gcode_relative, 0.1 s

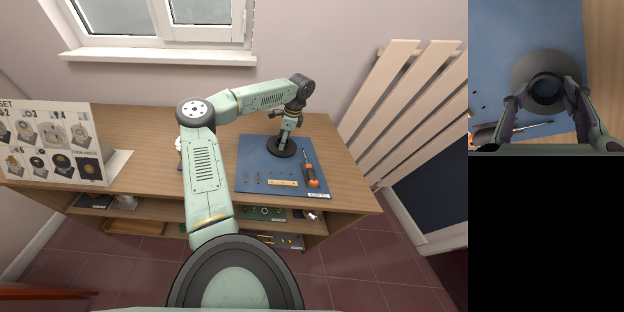R 752 -209 44, 0 0 -100, 95 -31 0, 59. Base. Camera 235 1 521, 67 1 -74, 1 -100 0

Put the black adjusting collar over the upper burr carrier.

G91 G1 X-0.5 Y1.1 Z3.3 A0.0 B0.0 C0.0 S48.2
